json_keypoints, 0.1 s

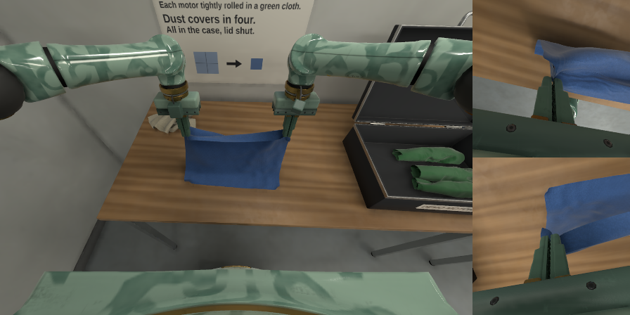R 502 -156 225, -16 0 -99, 1 100 0, 2. L 505 157 222, -16 0 -99, 1 -100 0, 2. Base. Head 0 54. Camera 119 0 626, 58 0 -81, 0 -100 0
{"right": {"points": [520.3, -156.3, 343.8, 501.6, -166.6, 225.3, 501.7, -144.9, 225.4]}, "left": {"points": [524.5, 157.9, 340.6, 505.5, 146.4, 222.2, 505.3, 168.4, 222.1]}, "base": [0.0, 0.0, 0.000], "head": [0.002, 0.949]}

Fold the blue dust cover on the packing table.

{"right": {"points": [539.0, -156.6, 329.4, 521.2, -167.6, 210.7, 521.3, -144.5, 210.8]}, "left": {"points": [543.0, 158.1, 326.3, 525.0, 146.1, 207.7, 524.8, 169.1, 207.7]}}
